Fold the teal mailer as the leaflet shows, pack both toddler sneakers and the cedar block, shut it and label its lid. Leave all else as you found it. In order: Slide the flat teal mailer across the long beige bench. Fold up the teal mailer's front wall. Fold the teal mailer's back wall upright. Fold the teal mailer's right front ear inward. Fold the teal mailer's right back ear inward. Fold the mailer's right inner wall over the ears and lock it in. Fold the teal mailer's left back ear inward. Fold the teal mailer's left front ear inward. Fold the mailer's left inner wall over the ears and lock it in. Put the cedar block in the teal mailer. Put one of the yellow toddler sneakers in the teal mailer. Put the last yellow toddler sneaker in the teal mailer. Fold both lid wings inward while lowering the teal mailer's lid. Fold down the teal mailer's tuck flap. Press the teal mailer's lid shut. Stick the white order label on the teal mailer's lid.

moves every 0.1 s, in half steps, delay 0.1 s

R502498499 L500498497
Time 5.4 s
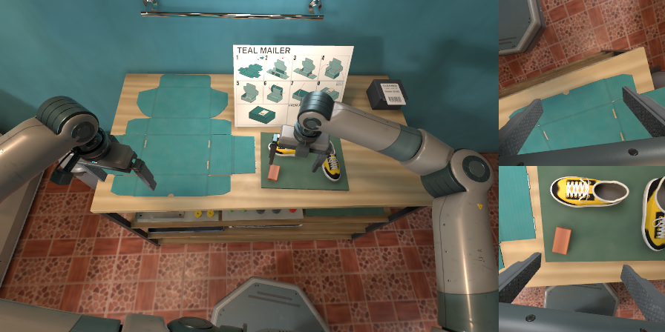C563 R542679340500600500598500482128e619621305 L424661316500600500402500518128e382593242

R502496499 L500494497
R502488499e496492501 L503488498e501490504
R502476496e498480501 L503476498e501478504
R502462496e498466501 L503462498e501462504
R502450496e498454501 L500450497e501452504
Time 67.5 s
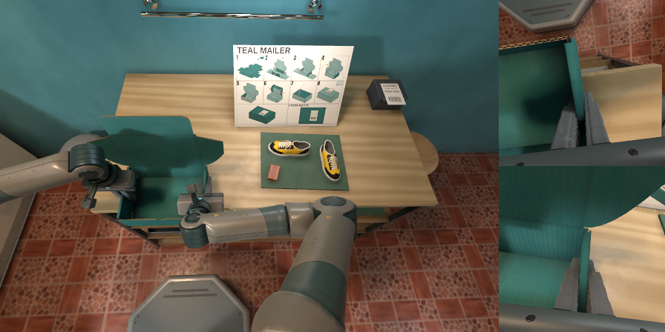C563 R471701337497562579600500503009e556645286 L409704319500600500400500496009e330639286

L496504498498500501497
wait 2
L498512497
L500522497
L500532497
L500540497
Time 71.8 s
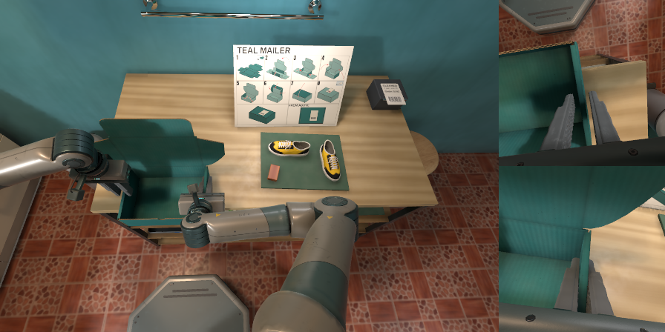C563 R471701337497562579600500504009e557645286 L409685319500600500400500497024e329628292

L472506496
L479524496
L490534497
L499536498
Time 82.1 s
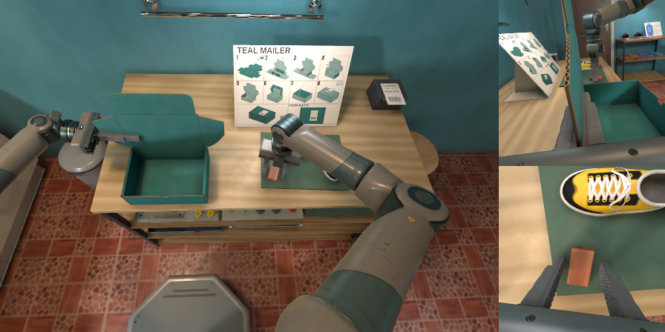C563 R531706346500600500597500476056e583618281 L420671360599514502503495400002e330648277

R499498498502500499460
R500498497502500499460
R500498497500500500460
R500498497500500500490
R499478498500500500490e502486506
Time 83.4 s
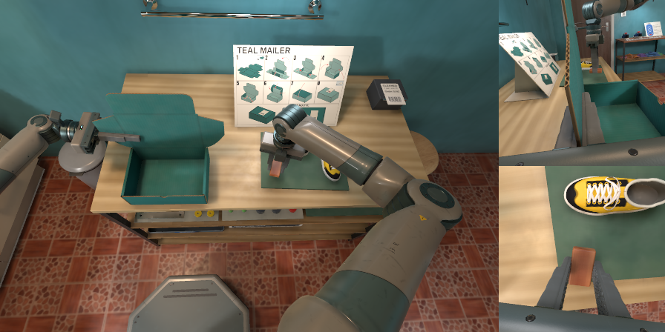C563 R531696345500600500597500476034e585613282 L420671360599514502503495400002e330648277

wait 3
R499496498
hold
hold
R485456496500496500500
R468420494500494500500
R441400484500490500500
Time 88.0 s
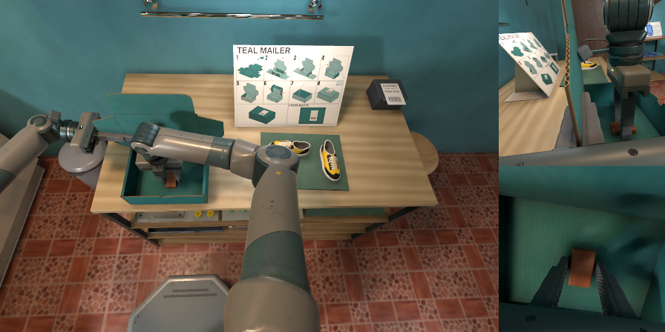C563 R440707337500600500600500504044e520631311 L419671360599514502503495400002e330647277

hold
R500452497
R500408497
R500368500e508436531
R506362498e508432531
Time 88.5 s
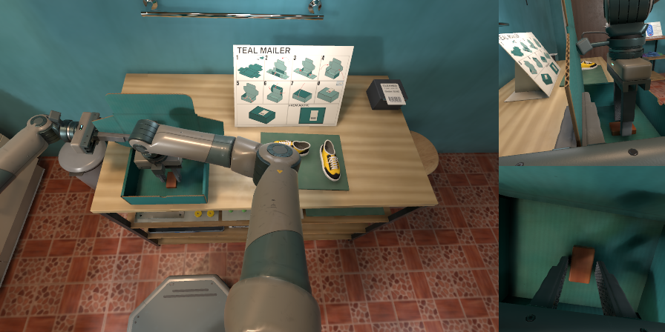C563 R440699337500600501600500504044e521626314 L419671360599514502503495400002e330648277

R527368500500494500500e525428526
R553384500499488498500
R588418501497476500500
R617454502497466500507
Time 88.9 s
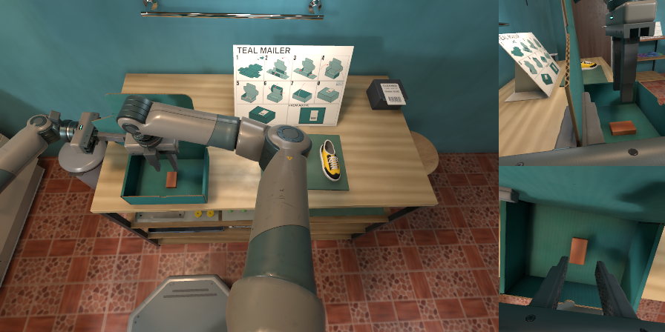C563 R444678338500600501600500508044e528615317 L419671360599514502503495400002e330647277

R634482502498456501500
R642494503500452500503
R644498502500452500500
R644498502499452498503
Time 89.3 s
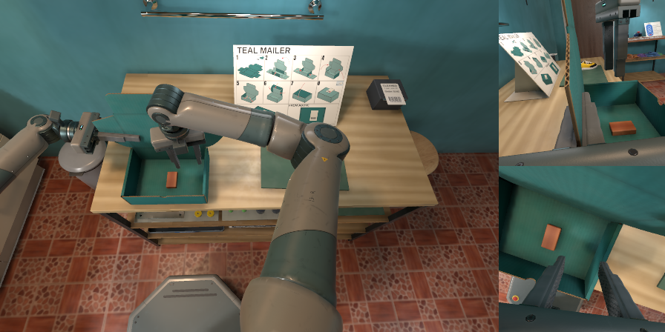C563 R465675339499600500595500531054e549612311 L419671360599514502503495400002e330647277

R644498505499452498500e610470447
R643498508499452498504e605468444
R641498514500452500500e597466442
R636498525500450500503
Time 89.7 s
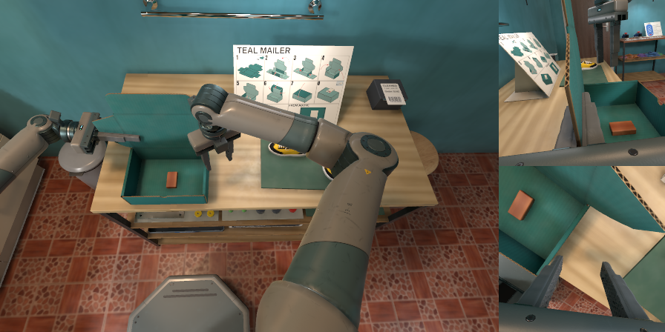C563 R489675340500600500583500555061e567607301 L419671360599514502503495400002e330648277

R632498539500450500500
R627498552502450499504
R624498565502452499500
R619498576502452499503
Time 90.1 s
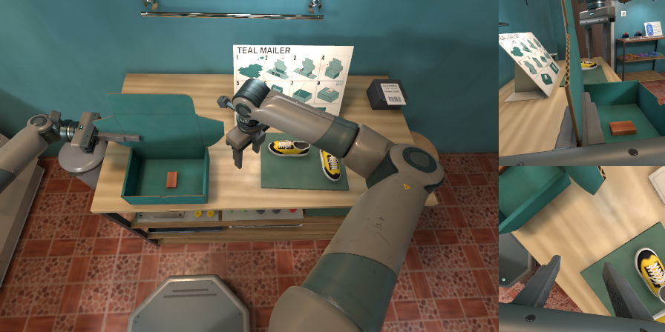C563 R510675346500600500564500576068e578602293 L420671360599515503503495400002e330647277

R617496580502452499500
R616498581502452499504
R614500579502450499500
R612510576502450499505e493490510
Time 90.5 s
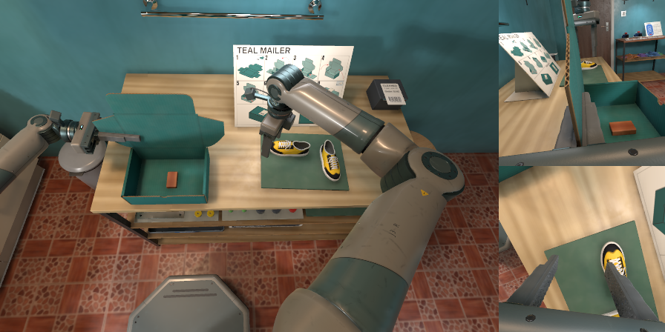C563 R529675360499600500542501591075e581600292 L420671360599515503503495400002e330647277

R605534564502450499500e488500514
R593556548502454499500
R564552529503466498500
hold
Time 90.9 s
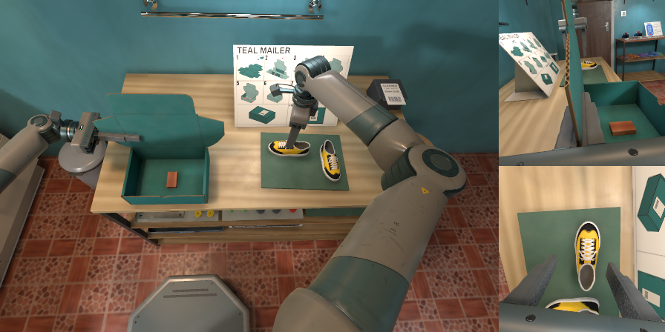C563 R546681370499600499516501599080e580601292 L420671360599515502503495400002e330648277

hold
R499500498502498499500
hold
hold
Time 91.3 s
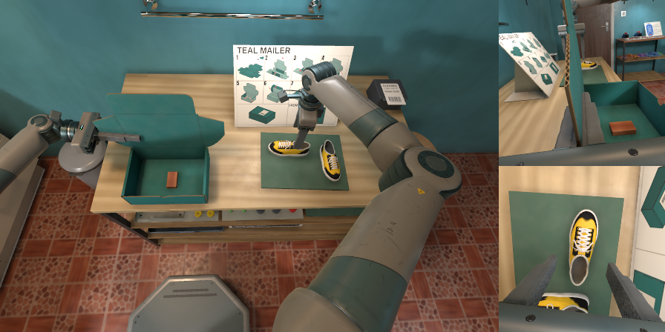C563 R549683371500600500510500599080e580601292 L420671360599515502503495400002e330648277

hold
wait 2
R496498498
hold
hold
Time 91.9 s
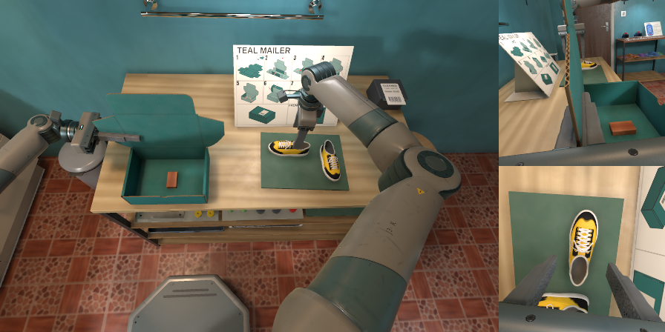C563 R548684371500600500510500599080e579601292 L420671360599515502503495400002e330648277

hold
hold
R498534494500504500500
R497568492500506500500
R498596491
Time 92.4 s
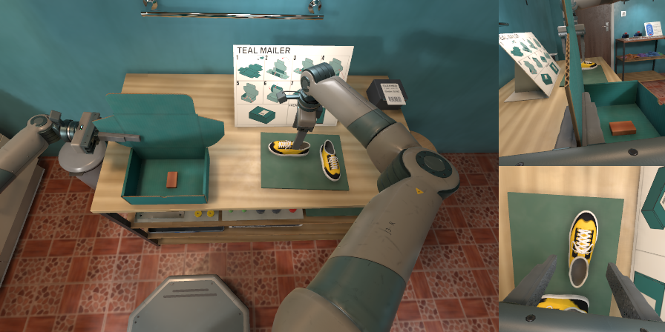C563 R548688371500600500512500599080e579603292 L420671360599515502503495400002e330648277

R499596496
R499578496
R498556497
R500530497
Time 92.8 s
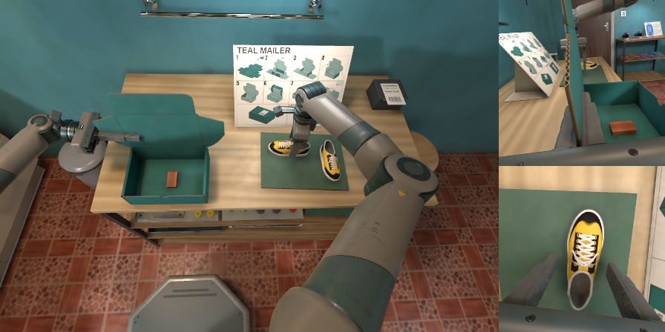C563 R548702370500600500513500599080e576610293 L420671360599515502503495400002e330648277

hold
hold
hold
R499498498500500500460
R499498498500500500460
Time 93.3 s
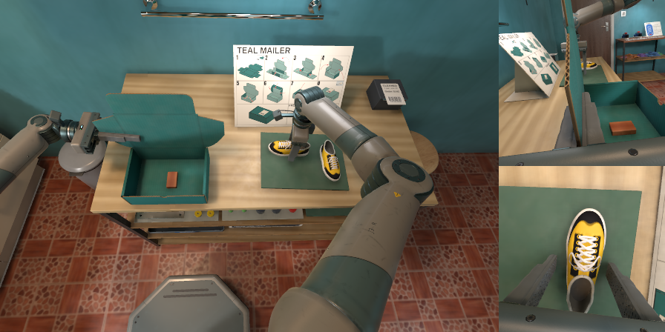C563 R548704370500600500513500599080e575611293 L420671360599515502503495400002e330648277

R499498498500500500460
R498498497500500500460
R499500498500500500490
R499500498500500500490
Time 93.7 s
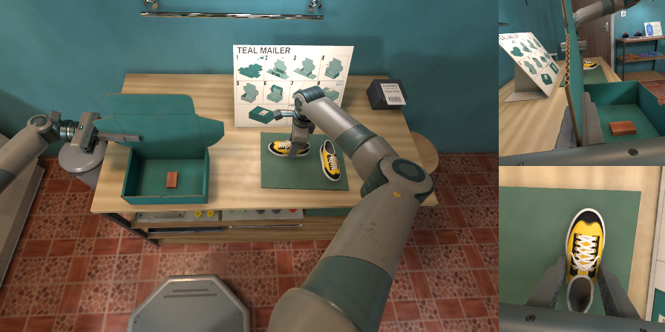C563 R548704370500600500513500599048e575611293 L420671360599515502503495400002e330648277

R499494498502500499490
R499462498
R499430498e512464503
R499426498
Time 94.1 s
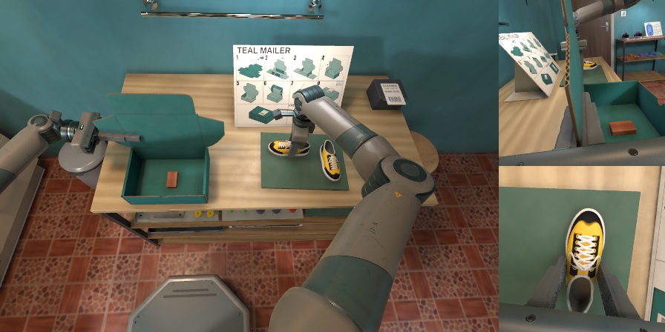C563 R548700370500600500513500599048e577609293 L420671360599515502503495400002e330648277

R499450496
R499480496
hold
hold
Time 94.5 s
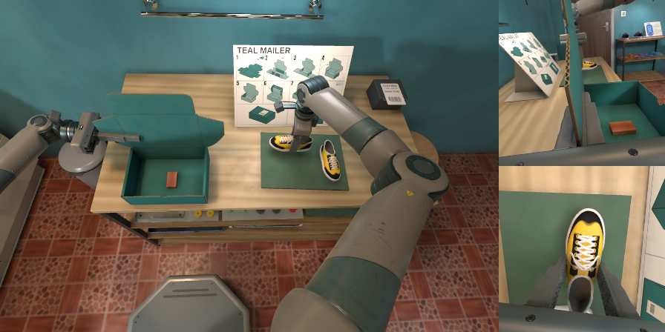C563 R548694370500600500513500599048e578606292 L420671360599515503503495400002e330648277

hold
R485454496500516500500
R470416493500530500500
R450398480500544500500
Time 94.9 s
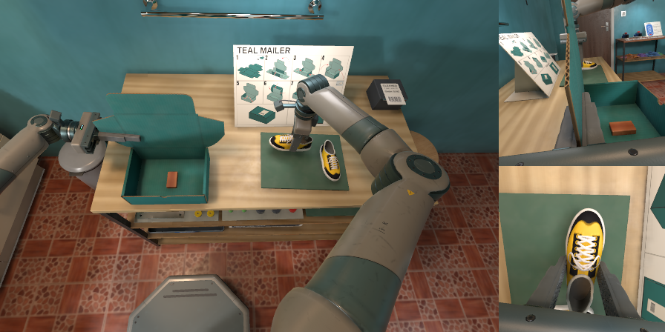C563 R546689370500600500519500598048e579604292 L420671360599515502503495400002e330648277

R434412462498548501500
R418442441498548501500
R406466425498548501500
R398484414498548501500
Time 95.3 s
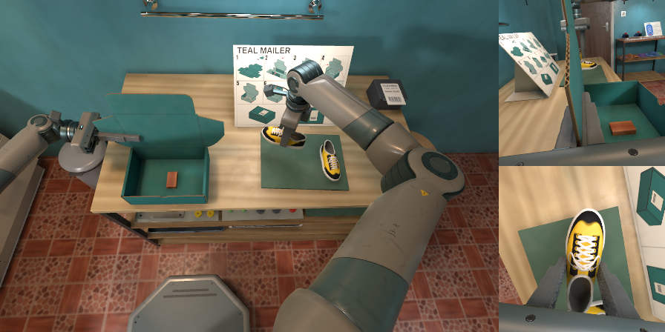C563 R534678363500600501545499589048e581601291 L420671360599515502503495400002e330648277

R393494408498548501500e497510500
R391498404498548501500e490510507
R391500404498548501500e484516512
R388498411498548501500
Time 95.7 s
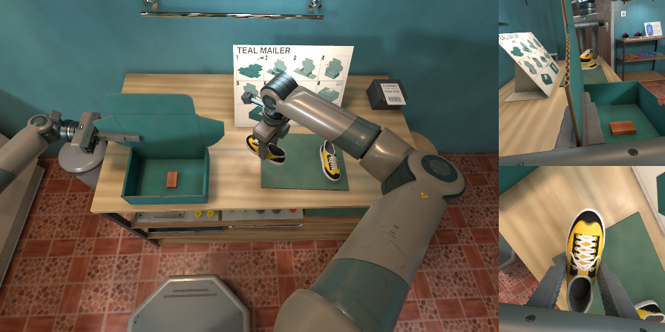C563 R517677348501600501567499574048e580602291 L420671360599514502503495400002e330648277

R384500419498548501500
R376498435498548501500
R371500452498548501500
R364498469498550501500
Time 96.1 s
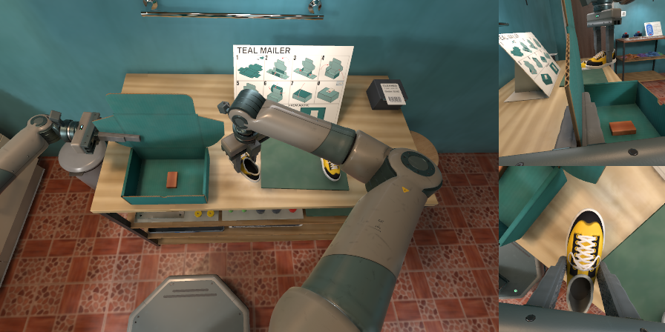C563 R498677337500600500585499553048e573607297 L420671360599515502503495400002e330648277

R361498482498550501500
R360498490500548500500e386528565
R359498496501548502500e381524562
R359498498501546502500
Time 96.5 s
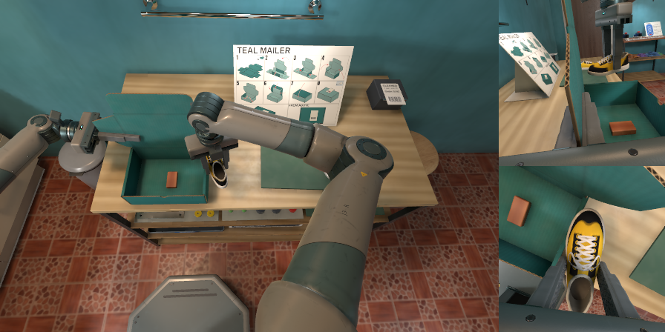C563 R475677335501600499596500528048e555612307 L420671360599515502503495400002e330647277

R364504499501546502500
R393530500501536502500
R430558503501524502500
R465582504501512502500
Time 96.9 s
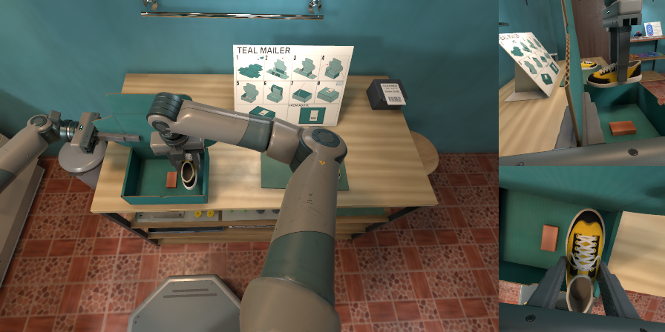C563 R456681336500600499600500506048e538618313 L419671360599514502503495400002e330648277

R488592504
R498596501
R501596502
R501580502e489534486
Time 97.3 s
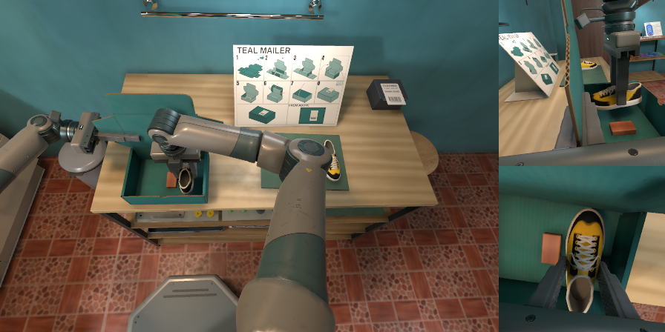C563 R455697337500600499600500504048e535626310 L419671360599514502503495400002e330648277

R501560502
R502534499
R502516499502500499515
hold
